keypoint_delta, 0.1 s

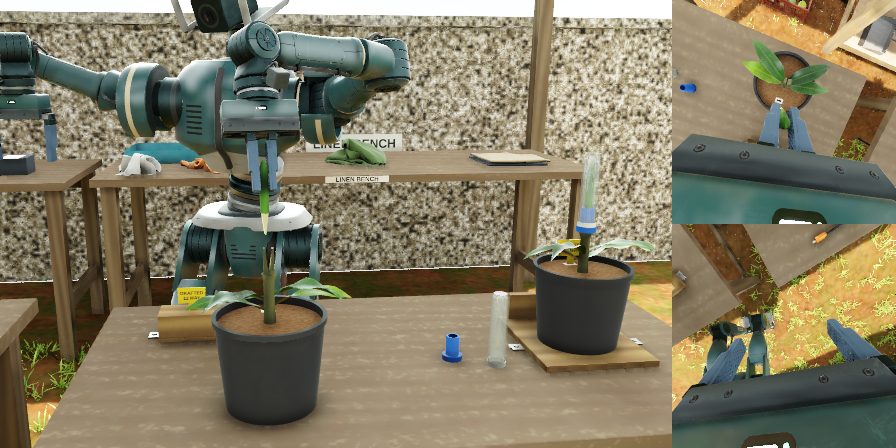R -631 178 1359, 0 100 0, -99 0 16, 110. L -105 169 974, 9 94 -33, -97 1 -24, 12. Base. Camera 493, 0 23 97, 100 0 0

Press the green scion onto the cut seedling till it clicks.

R500500500 L506490488497500502489500495 B500500500
